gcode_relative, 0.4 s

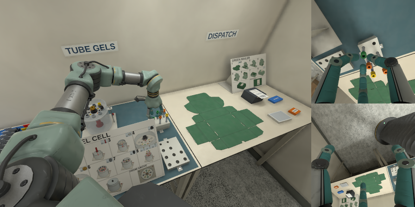R 308 -461 1345, 0 0 -100, 0 100 0, 142, tips 0 -82 147, 71 41 147, -71 41 147. L 542 348 1004, 0 0 -100, 51 86 0, 23, tips 0 20 147, 17 -10 146, -17 -10 146. Base. Head 33 40. Camera 97 45 1550, 64 41 -65, 54 -84 0

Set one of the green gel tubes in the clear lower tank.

T2 G91 G1 X0.7 Y0.5 Z-6.7 A0.0 B0.0 C0.0 S23.3
